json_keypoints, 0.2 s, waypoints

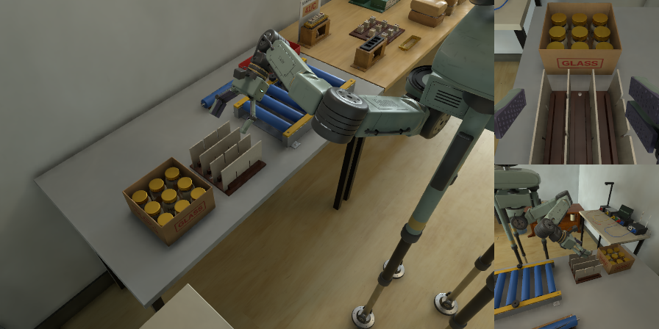R 645 327 185, 4 78 -62, 100 -5 0, 102. Base. Camera 66 881 880, 46 -49 -74, -76 -65 -4
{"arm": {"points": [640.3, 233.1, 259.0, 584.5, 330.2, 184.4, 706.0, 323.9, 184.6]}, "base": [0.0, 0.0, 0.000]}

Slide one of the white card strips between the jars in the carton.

{"arm": {"points": [633.9, 242.8, 241.8, 595.9, 338.9, 167.2, 681.9, 334.5, 167.4]}, "base": [-0.1, 0.0, 0.000]}
